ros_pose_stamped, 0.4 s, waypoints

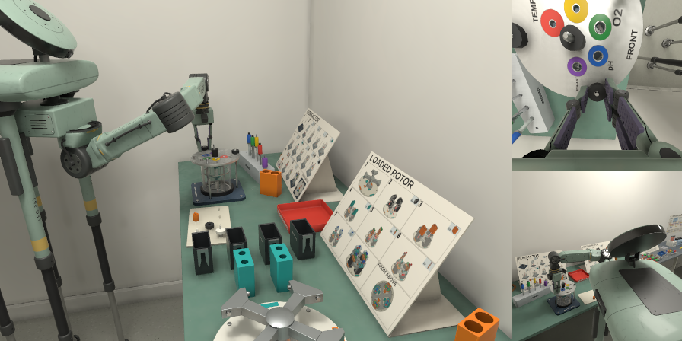R 513 339 177, 0 0 -100, -90 -43 0, 26. Base. Camera 985 -1035 624, -18 91 -36, 98 18 -3
pose: {position: {x: 0.5129, y: 0.3394, z: 0.1766}, orientation: {x: -0.846, y: 0.533, z: 0.000, w: 0.000}}
gripper: {position: 0.0265}
base: {forward: 0.0000, left: 0.0000, turn_left: 0.000}

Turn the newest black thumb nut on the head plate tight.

pose: {position: {x: 0.5129, y: 0.3383, z: 0.1770}, orientation: {x: -0.972, y: 0.234, z: 0.001, w: 0.000}}
gripper: {position: 0.0367}
base: {forward: -0.0005, left: 0.0002, turn_left: 0.000}
